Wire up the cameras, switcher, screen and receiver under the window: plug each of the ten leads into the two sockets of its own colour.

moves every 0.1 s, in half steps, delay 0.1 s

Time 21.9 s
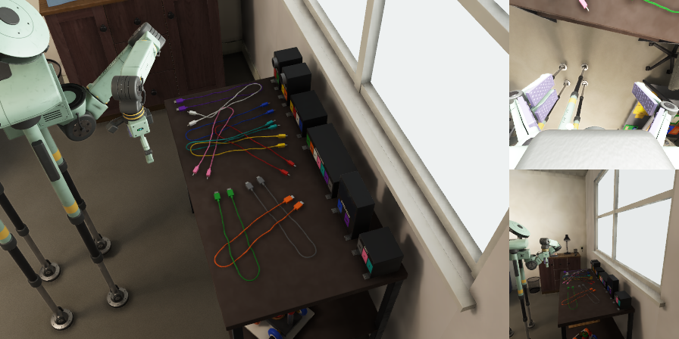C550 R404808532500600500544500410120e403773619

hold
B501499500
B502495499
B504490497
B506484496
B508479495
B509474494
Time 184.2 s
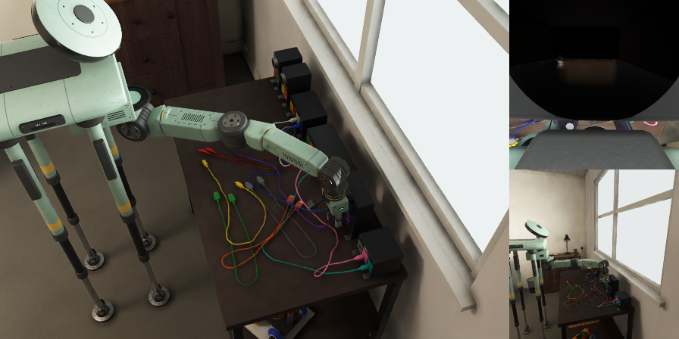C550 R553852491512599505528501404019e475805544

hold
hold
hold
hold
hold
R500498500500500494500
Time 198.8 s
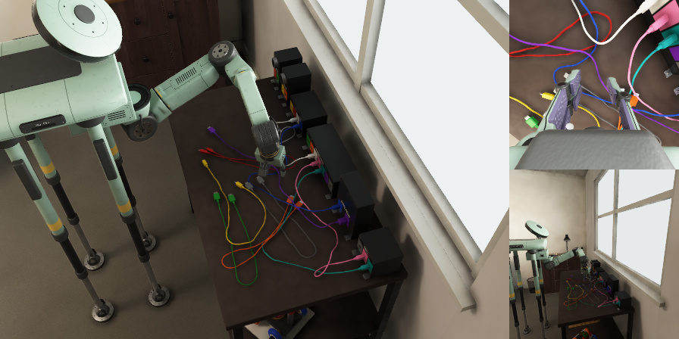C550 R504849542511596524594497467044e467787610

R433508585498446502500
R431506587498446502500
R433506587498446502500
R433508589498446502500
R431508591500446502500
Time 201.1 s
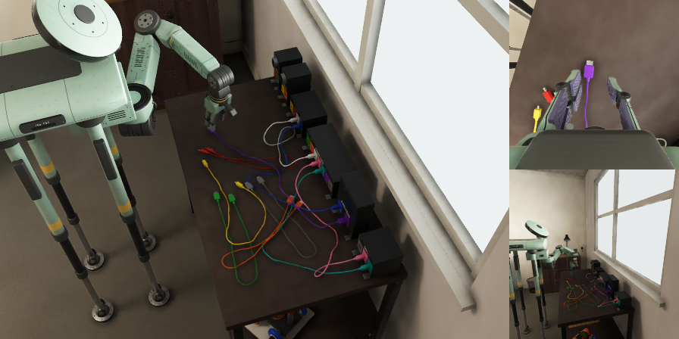C550 R453854605485597517571499570044e399788658

hold
hold
R496506498498504496487
R494512496494508494500
R490522494490514492500
R488532492486518489500
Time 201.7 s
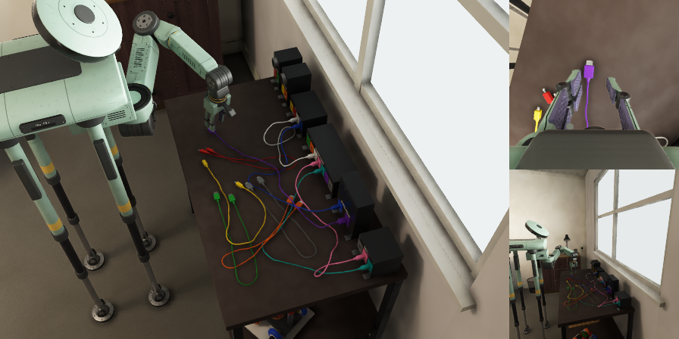C550 R453855605487598515573499568040e397790659

R492536494
R498532498496504496500
R500524498500502500500
R500516500
hold
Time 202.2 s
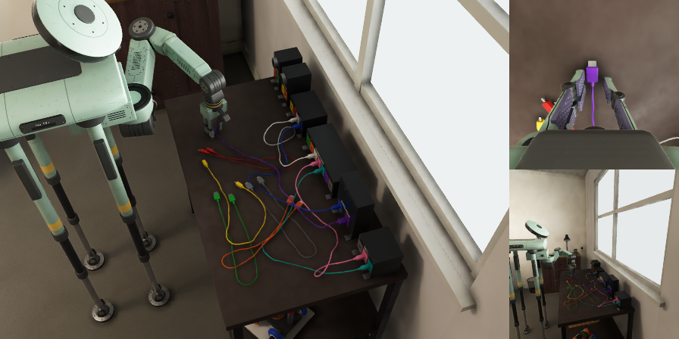C550 R451863604493599510579499562031e391798662

hold
R500500500500500500469
hold
hold
hold
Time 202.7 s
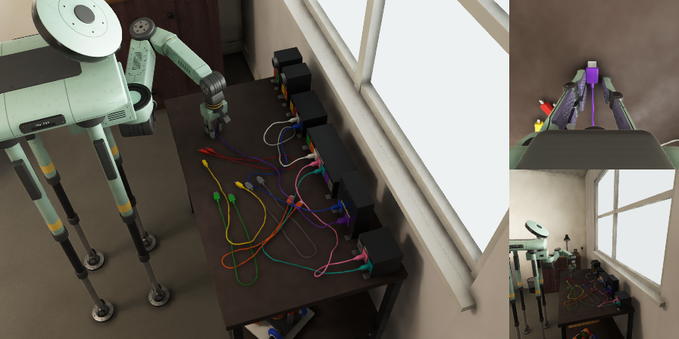C550 R451864604493599510579499562023e392798662

hold
hold
hold
hold
hold
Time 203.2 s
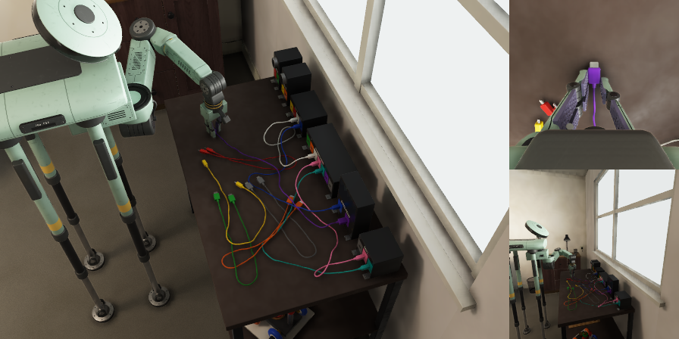C550 R451864604493599510579499562019e392798662

hold
R500480500
R500456498
R512426488500506500500
R525412473500514500500
R546430450500530500500
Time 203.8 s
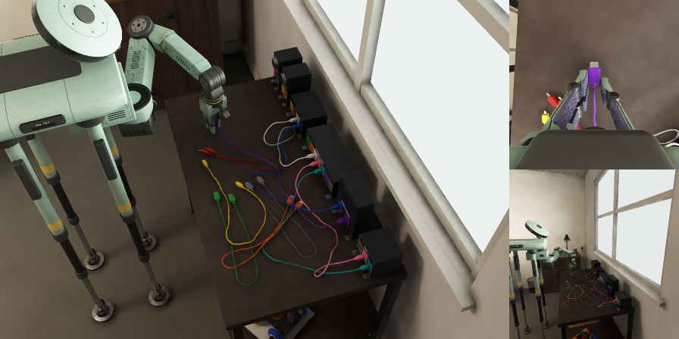C550 R452855603494599510580499560019e392794661

R563458431500546500500
R573484423500556500500
R573496421500560500500
R571502425500560500500
R569504427498560498500
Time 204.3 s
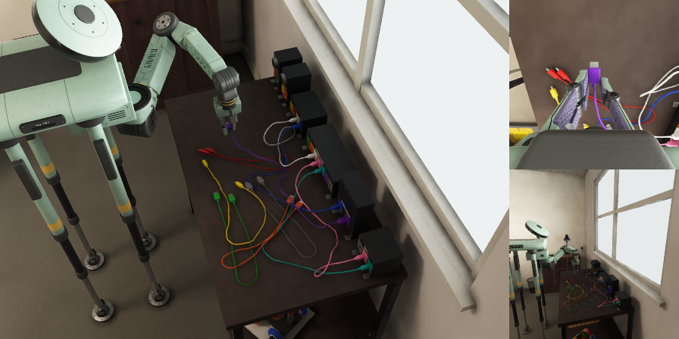C550 R468845586498599512597499523019e420788654

R569504429498558498500
R571502431498560498500
R573502431500560498500
R571504433500560498500
R571502433498560498500
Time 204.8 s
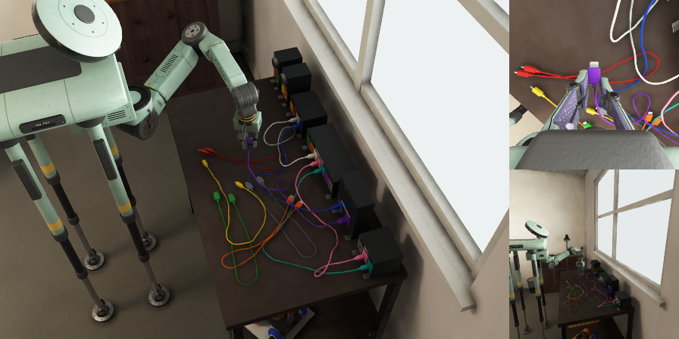C550 R487845567504599511595500469019e444791641

R574502435498560500500
R576504435500560500500
R576504437500560498500
R576502441498560498500
R576504441498558498500
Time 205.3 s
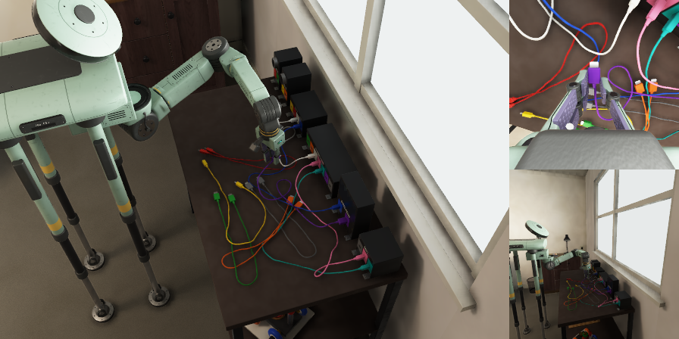C550 R507846550508599507565500424019e461796626

R584508439500552498500
R590512442500542498500
R592522456500526498500
R585532473500510498500
R562530490
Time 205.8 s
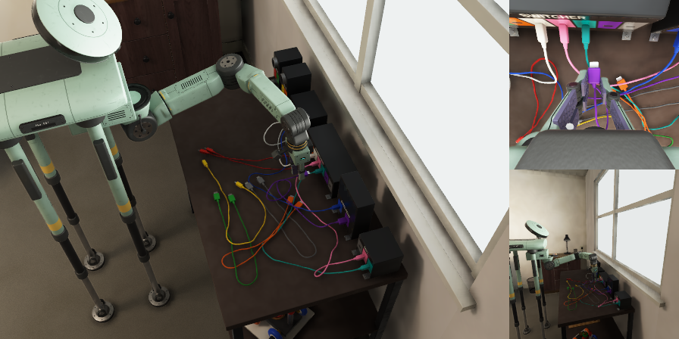C550 R529848535509600503529500404019e473800607

R536524503
R516514507500500498500
hold
hold
R500500500
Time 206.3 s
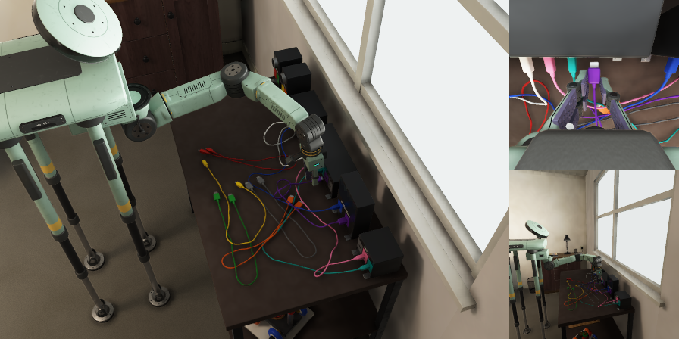C550 R538854534510599503527500404019e475803602

hold
hold
R508500502
R518500503
R520500503
R516500503500500498500
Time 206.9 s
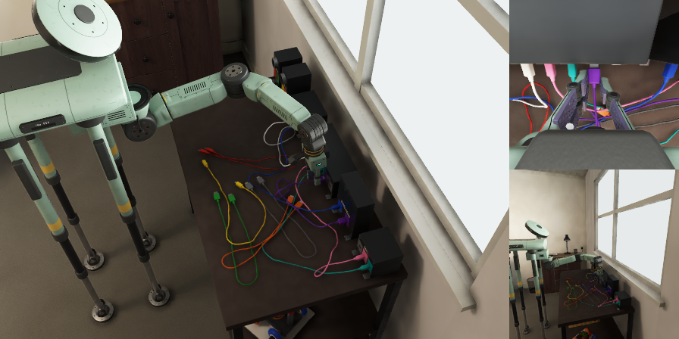C550 R541854535510599503528500404019e476803601

R516502505
R518502505500500496500
R522504507500502490500
R524504507499502486500
R526504507502498492500
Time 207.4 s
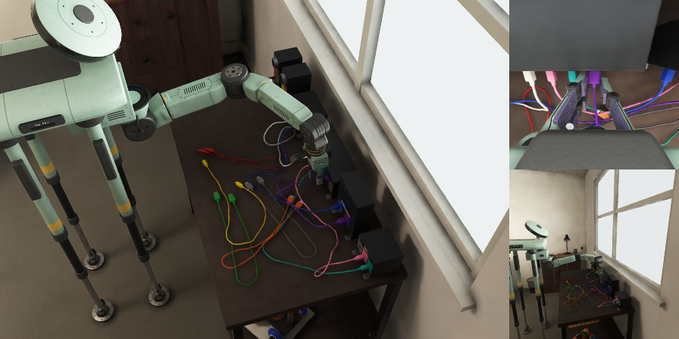C550 R543854535512599502527499404019e476803601

R522502505504496500500
R522502505502500496500
R520504507498504488500
hold
R522502505500500494500
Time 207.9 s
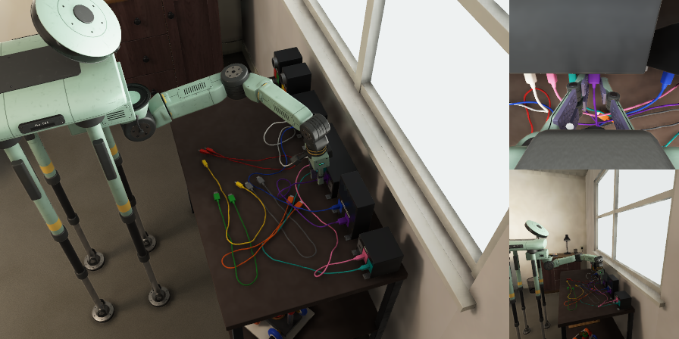C550 R543854535512599503527499404019e476803600

hold
hold
R510502504500500496500
R498500500500500498500
R496500500
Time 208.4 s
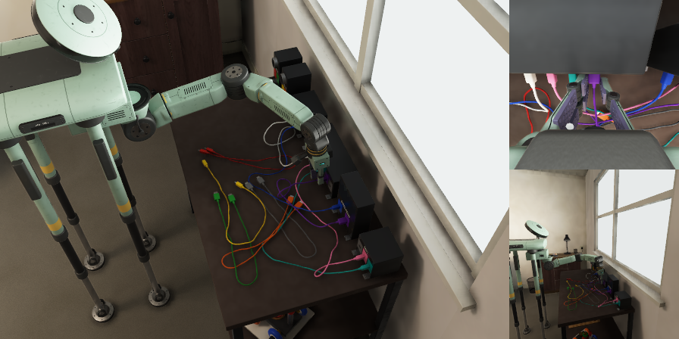C550 R543854535511599503528500404019e476803600

hold
R498498500
hold
R498498500500500502510
R498498500500500502506
hold
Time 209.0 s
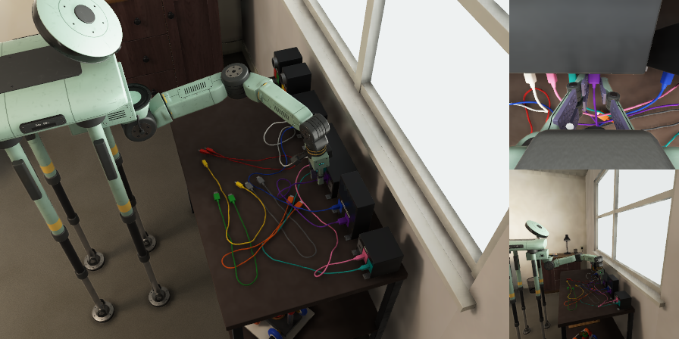C550 R543854535512599503528500404020e476803601

hold
hold
R498494500
R494484502
R473464517500498500500
R447454536500492498500
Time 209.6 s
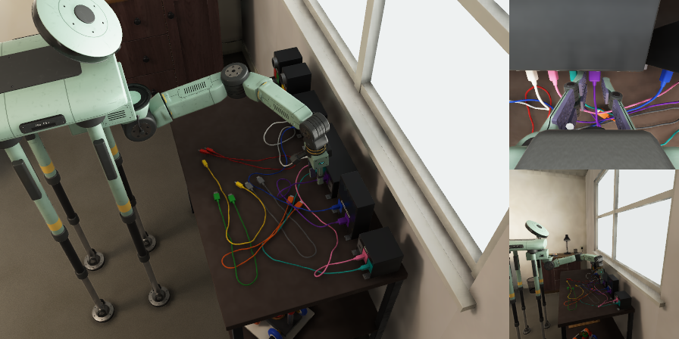C550 R542852535511599503528500404025e476802601

R424466555500478498500
R412490563500462498519
R414504563502450500500e457496578
R416504561502440500500e459494566
R418504561502436500500e456488560
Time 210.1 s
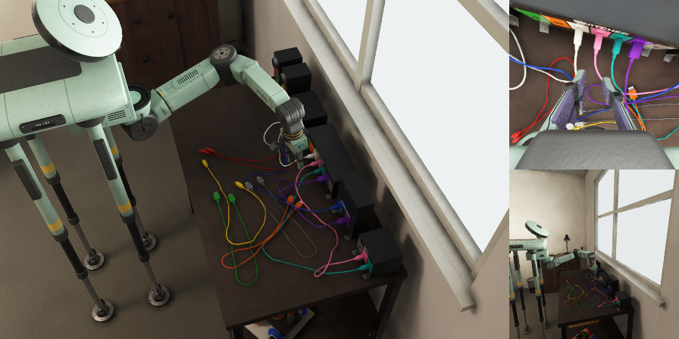C550 R523846549513599507551499414030e466797619

R422504561502436498500e452480556
R424504561504436500500e450478552
R424504563504436500500e450482548
R424504565504436500500
R426504565502436502500
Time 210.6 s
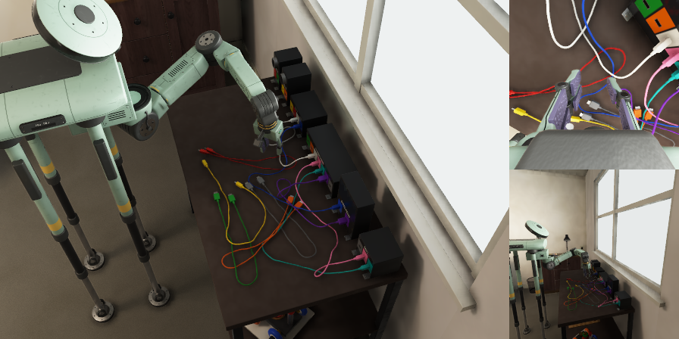C550 R502847565509598515590499456044e453793634

R429504567502436502500
R429504569504436502500
R425504573504434502500
R427504573504436502500
R429504575504436502500
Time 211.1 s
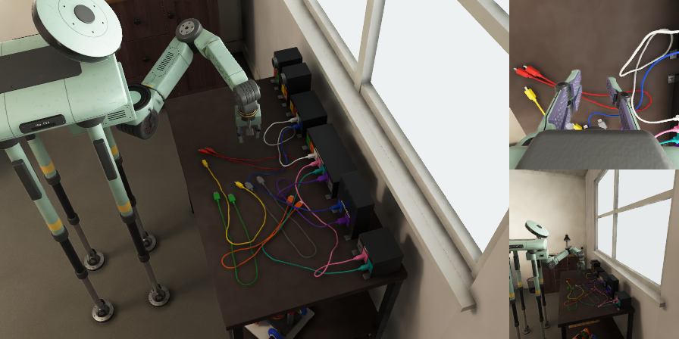C550 R482848583499598520599499513044e435789647

R427504577504436504500
R427504577502438504500
R427504577502438504500
R423504581504438504500
R421504581504442504500
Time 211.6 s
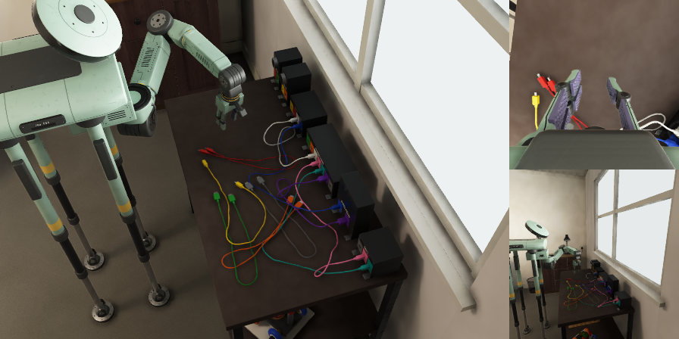C550 R463849603486597517576499565044e408786656

R423504577502458504500
R429502567500474504500
R446502548500486502500
R467502529
R484500513
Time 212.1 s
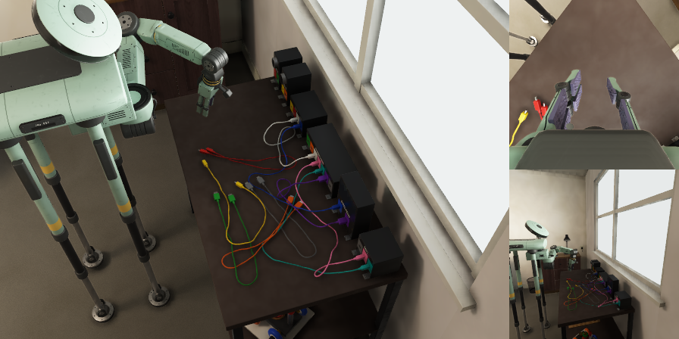C550 R443850621478597512549500587044e378789658

R496500504
hold
hold
hold
hold
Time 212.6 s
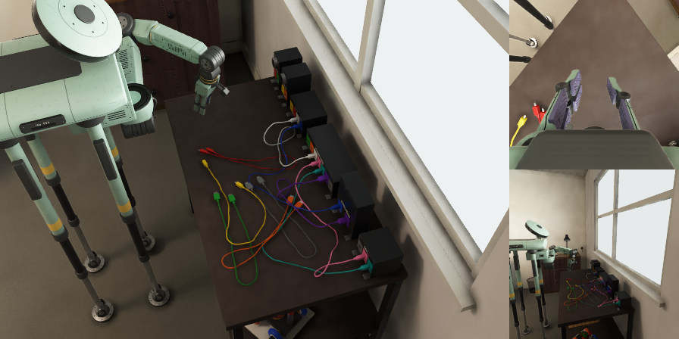C550 R442850623478597512549500587044e375789658

B500496500
B500489500
B499482500
B498475501
B497469501
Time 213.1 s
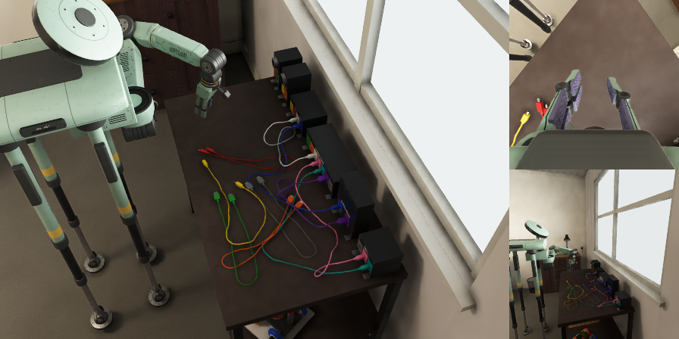C550 R443850618478597512549500587044e376789654

B496465500
B496461500
B497460501
B497460501
B497462500
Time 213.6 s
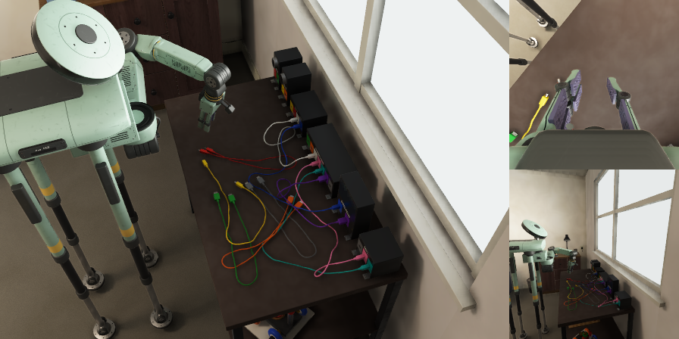C550 R447850599478597512548500588044e381789635

B496464500
B497469500
B498474501
B498481501
B499488500
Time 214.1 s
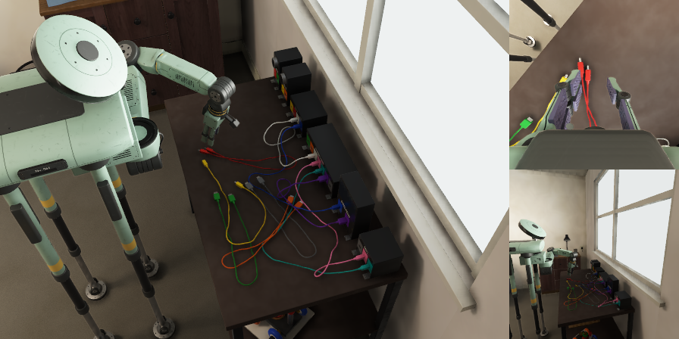C550 R451850582478597513548500588044e385789618

B499495500
hold
hold
hold
hold
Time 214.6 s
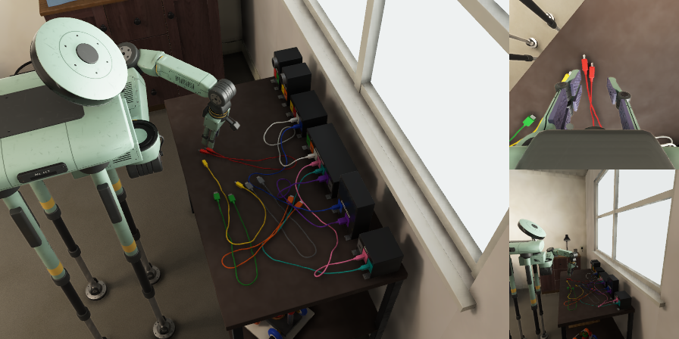C550 R451850580478597512548500588044e385789615

R506506496500502500475
R512516490
R517530481500506502500
R521540477500506502500
R515542485500504500500
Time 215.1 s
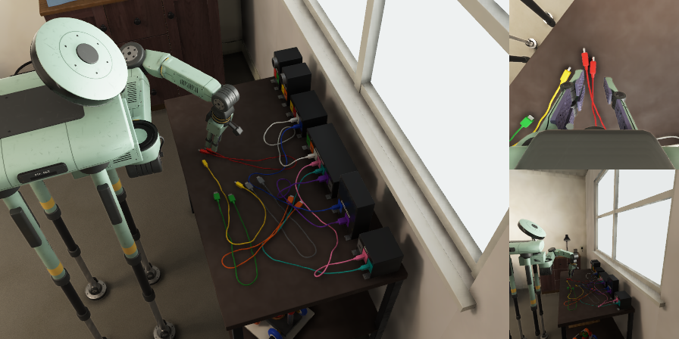C550 R454854577477597513551500586029e389790616

R506538494
R500526500
R496516502
R482508511
R469502519
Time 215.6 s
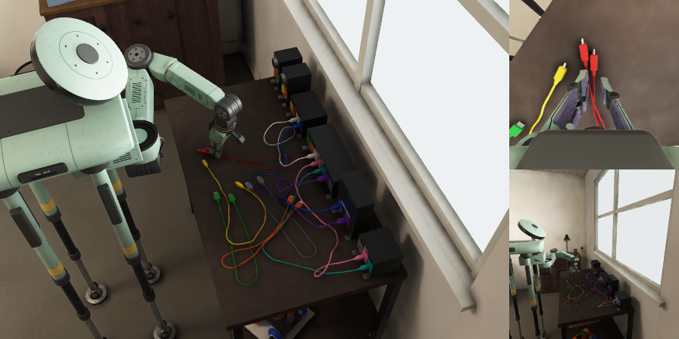C550 R455862576478597513552500586019e394793617

R475500515
R488500506
hold
hold
hold
R502504500
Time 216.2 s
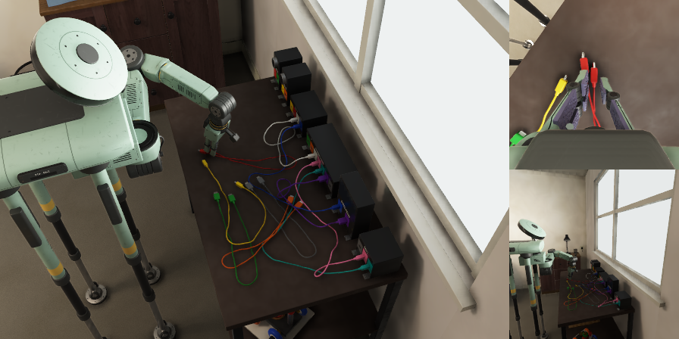C550 R451862579478597513552500586019e387794617

R502506498500500500481
R502506498
hold
hold
hold
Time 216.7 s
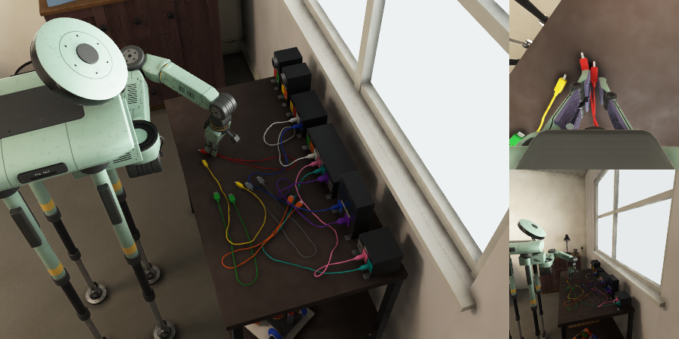C550 R451863579478597513552500586012e388794617

hold
hold
hold
hold
hold
R500478500
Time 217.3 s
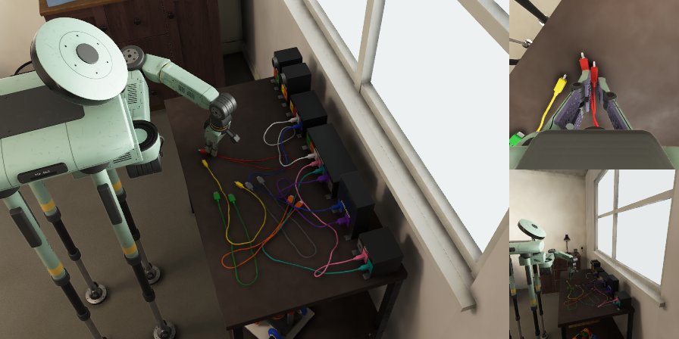C550 R451863579478597513552500586011e388794617

R502454504500496502500
R513430524500482502500
R526420547500466500500
R535440565500446500500
R539468573502430500500
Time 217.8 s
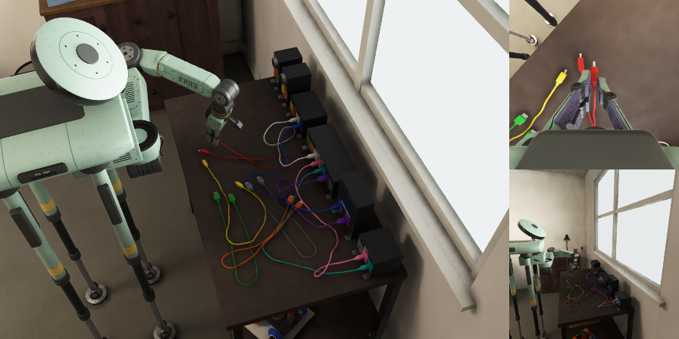C550 R454850584476597510541500591011e386788615

R537488575502422500500
R533494575502422500500
R529500573502422500500
R527502573502420500500
R523502569502422500500
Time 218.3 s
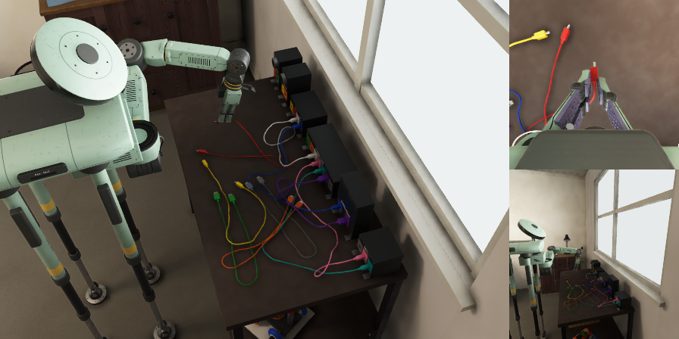C550 R463845603474596493473500596011e388784613

R521500569502422500500
R521502567502422500500
R519502565502422500500
R516500563502422498500e494512504
R512500560502424498500e488528510
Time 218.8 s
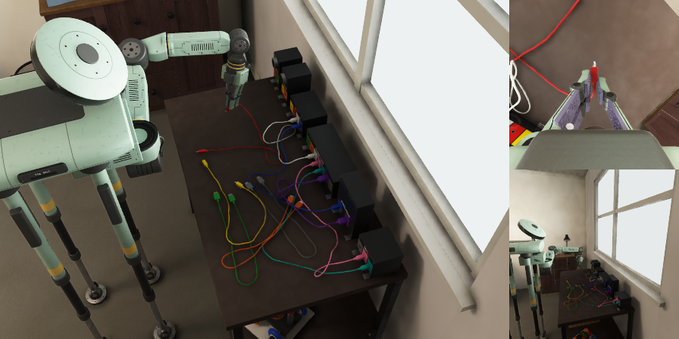C550 R468845621485596478415499553011e390784613

R512502558500422500500e488522506
R512502556500420500500e492504500
R512500552502422500500e490504500
R512498550502422500500e486516505
R514502547502420500500e486512503
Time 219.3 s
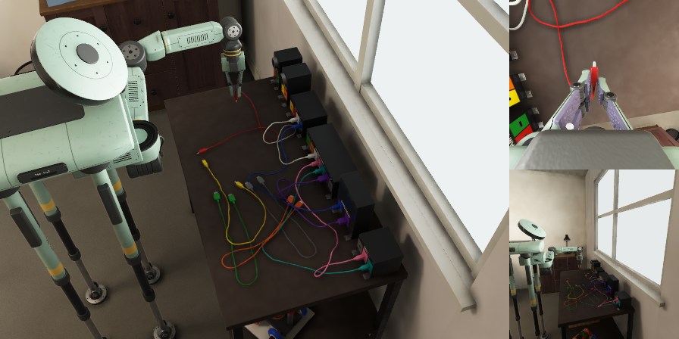C550 R472845637504596474401499484011e387788615

R516502543500422500500
R516500541500422500500e492494496
R518500541502422500500e490506500
R520500539502420500500e492500498
R521500535500422500500
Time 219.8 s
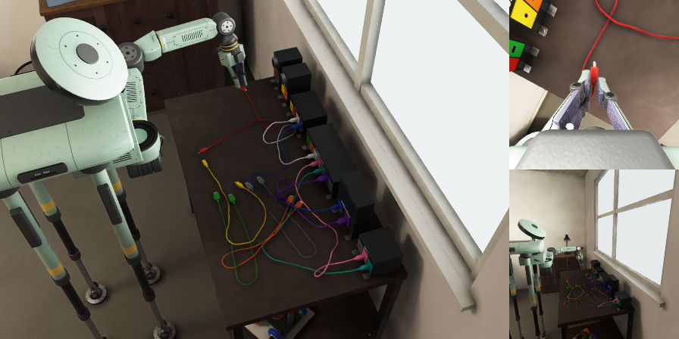C550 R476846649520597484438499422011e385790615

R525500533500422500500
R531502535502422500500e516486497
R538504543502424500500e530500505
R548508550502430498500e548500506
R560520554500452498500e570512511
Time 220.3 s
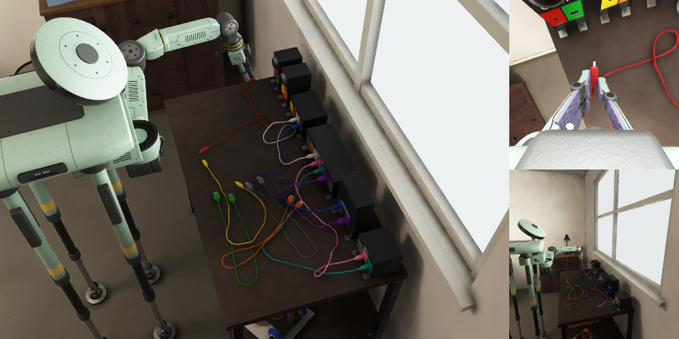C550 R483846659525597501505500400011e389787615

R566530553500474500500e583526513
R551532536502490500500e562530512
R533524515e532518505
R514512503
hold
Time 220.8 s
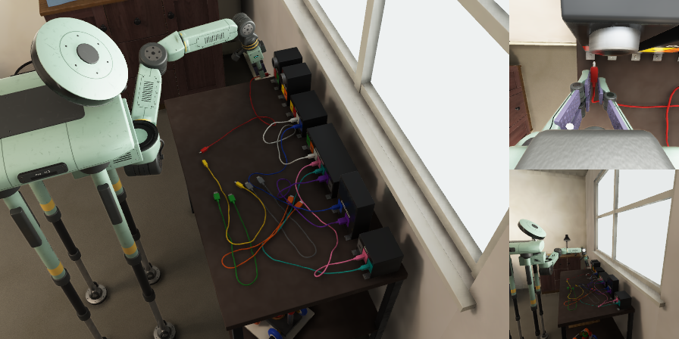C550 R497852670525597507529500404011e405792617

R500500500
hold
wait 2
R506500504
R512498506
R514500505
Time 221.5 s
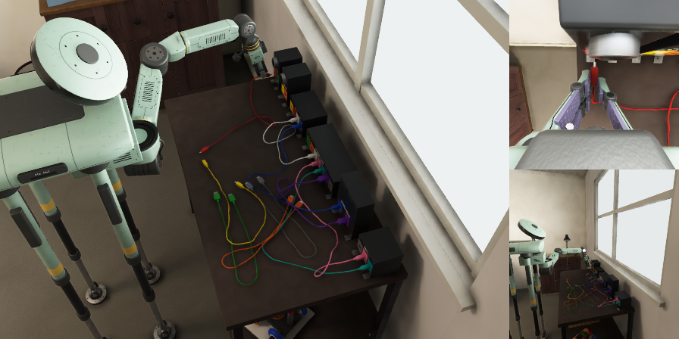C550 R498853670525597508528500404011e406792617

R514500505
R514500505
R514500505
R514502503502500498500
R518502503502500496500
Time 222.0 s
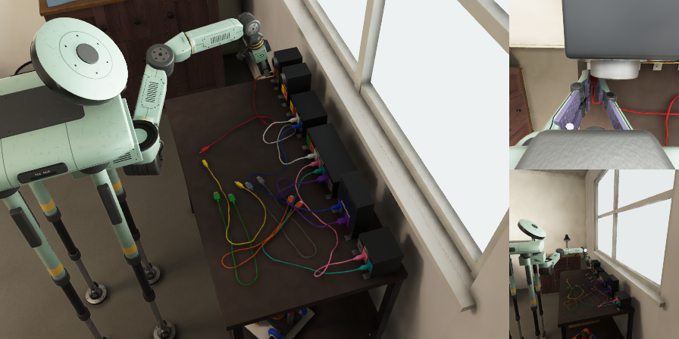C550 R501853671525597507528500404011e411793617

R522504505502502492500
R524504505504502488500
R526504505502498492500
R522502503500496500500
R522504503502500496500
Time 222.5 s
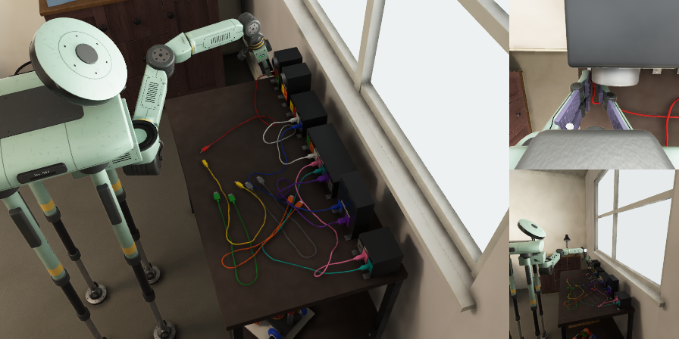C550 R503853672527596507528500404011e412795617

R520504505506504490500
hold
R522504503502500494500
hold
hold
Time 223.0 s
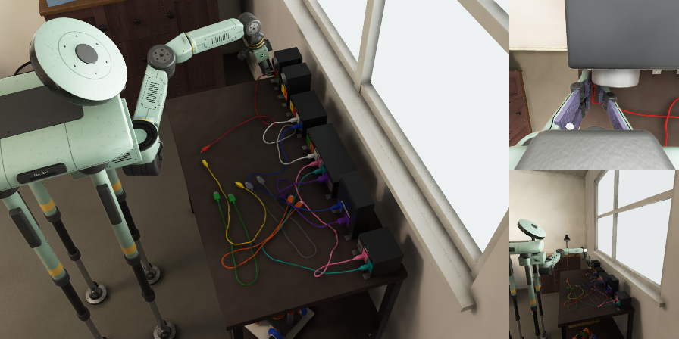C550 R503853672527596507528500404011e412795617

R510502502502500498500
R500500500500500500500
R498500498
hold
hold
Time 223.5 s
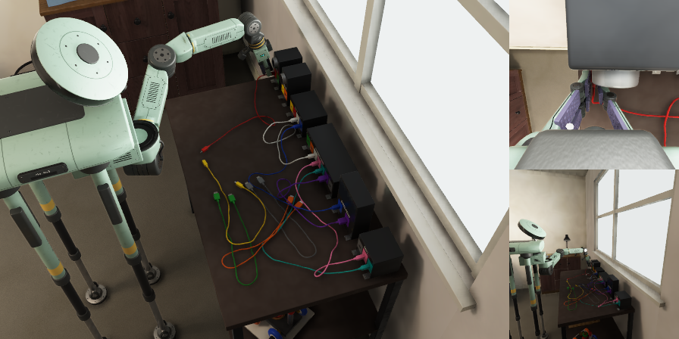C550 R503853672526596507528500404011e412794617

R500500498500502500510
R498500498500502502506
hold
hold
hold
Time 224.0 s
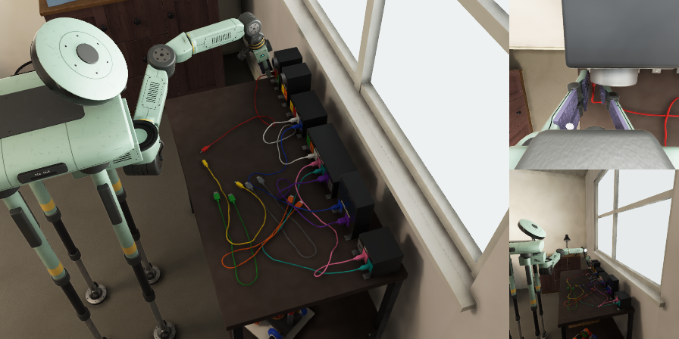C550 R503853672526596507528500404017e412794617

R498494500
R494484496
R473466475500504500500
R450454450500512500500
R437468436500534500500
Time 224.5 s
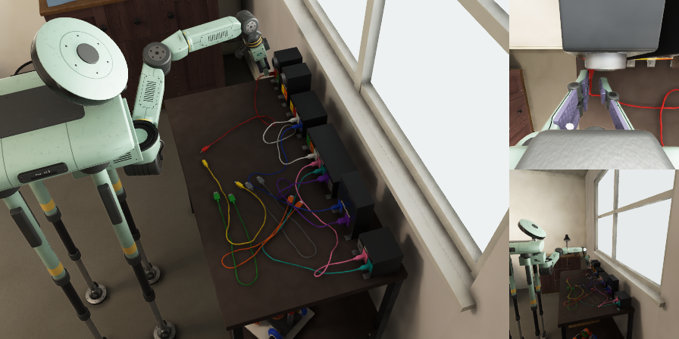C550 R499848668526596507526500403017e408791617

R435490430498556500527
R441504434498568500500
R443504436498574500500
R450504440498574502500
R452506440498576502500
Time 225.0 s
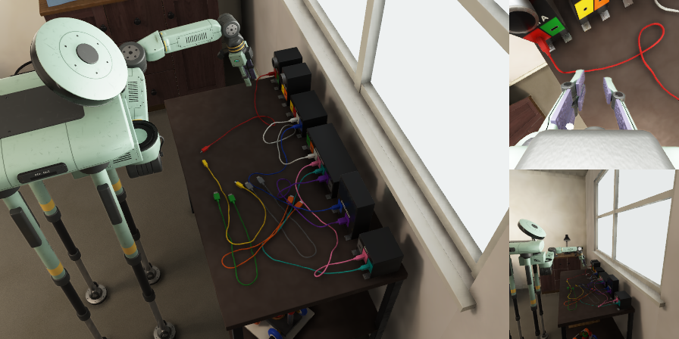C550 R483845651526596493472500404036e388789615

R456506440498576500500
R456504438498578500500e474526503
R457504436500576502500e480524503
R461504433500574502500
R461504431498576500500
